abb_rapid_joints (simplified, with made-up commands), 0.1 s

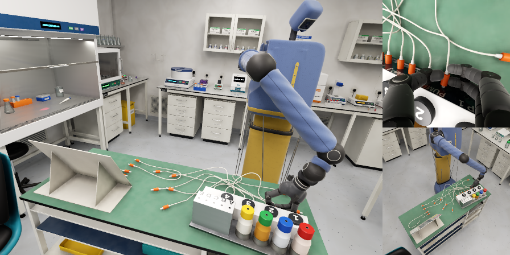R joints 95 -9 -133 78 -70 16 75, 727 60 39, -8 -37 -93, -17 92 -35, 5, tips 0 -16 159, 15 11 161, -15 13 161. Torso joints 919. Base. Camera 1560 -61 718, -86 -32 -38, -37 92 6
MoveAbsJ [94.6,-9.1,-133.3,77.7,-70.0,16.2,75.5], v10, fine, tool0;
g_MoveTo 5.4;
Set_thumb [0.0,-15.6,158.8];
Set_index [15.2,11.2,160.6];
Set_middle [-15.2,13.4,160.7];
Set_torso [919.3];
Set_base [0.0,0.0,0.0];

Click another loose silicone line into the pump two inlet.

MoveAbsJ [94.6,-9.1,-133.3,77.7,-70.0,16.2,75.4], v10, fine, tool0;
g_MoveTo 0.0;
Set_thumb [0.0,0.8,148.8];
Set_index [15.2,-2.6,152.7];
Set_middle [-15.2,-1.4,152.7];
